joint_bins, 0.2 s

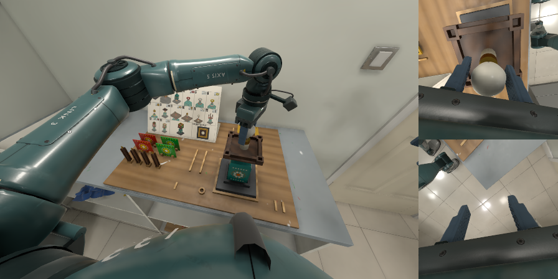R joints 107 73 -79 108 -75 114 -23, 379 -361 364, 0 1 -100, 88 -47 0, 63. L joints 97 7 -87 79 -84 95 -43, 469 -30 267, 0 0 -100, -91 41 0, 54. Torso joints 414. Base. Head 12 43. Camera 110 17 567, 72 15 -68, 21 -98 0

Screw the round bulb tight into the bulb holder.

128 128 128 128 128 128 128 145 130 128 126 128 130 126 212 124 128 128 128 128 128 128
